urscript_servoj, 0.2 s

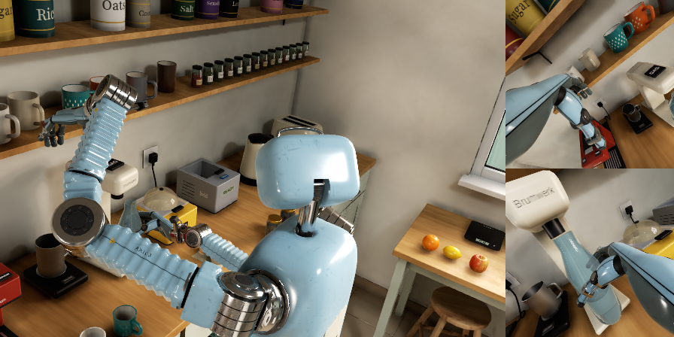R joints 22 14 1 79 25 -26 60, 690 -188 1067, 48 78 -40, 85 -53 0, 78, tips 16 40 128, 24 134 128, 6 136 127, -11 133 123, -28 133 106. L joints 95 42 -38 81 54 -100 46, 614 74 1471, 0 0 -100, -100 0 0, 108, tips 16 -23 126, 25 -155 127, 7 -155 127, -11 -156 122, -28 -156 103. Torso joints 573. Camera -286 765 1996, 45 -78 -44, -83 -55 12
servoj([0.3841, 0.2419, 0.0248, 1.3772, 0.4392, -0.4501, 1.0523]) # right
rq_move(71) # right
set_thumb([0.016, 0.040, 0.128]) # right
set_index([0.024, 0.134, 0.128]) # right
set_middle([0.006, 0.136, 0.127]) # right
set_ring([-0.011, 0.133, 0.123]) # right
set_little([-0.028, 0.133, 0.106]) # right
servoj([1.6595, 0.7291, -0.6628, 1.4188, 0.9377, -1.7465, 0.8033]) # left
rq_move(0) # left
set_thumb([0.016, -0.023, 0.126]) # left
set_index([0.025, -0.155, 0.127]) # left
set_middle([0.007, -0.155, 0.127]) # left
set_ring([-0.011, -0.156, 0.122]) # left
set_little([-0.028, -0.156, 0.103]) # left
set_torso([0.573])

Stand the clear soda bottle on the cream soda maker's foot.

servoj([0.4709, 0.2406, 0.0193, 1.2460, 0.4464, -0.4050, 1.0409]) # right
rq_move(107) # right
set_thumb([0.017, 0.056, 0.129]) # right
set_index([0.024, 0.119, 0.128]) # right
set_middle([0.006, 0.128, 0.127]) # right
set_ring([-0.011, 0.130, 0.123]) # right
servoj([1.6593, 0.7300, -0.6619, 1.4207, 0.9391, -1.7481, 0.8038]) # left
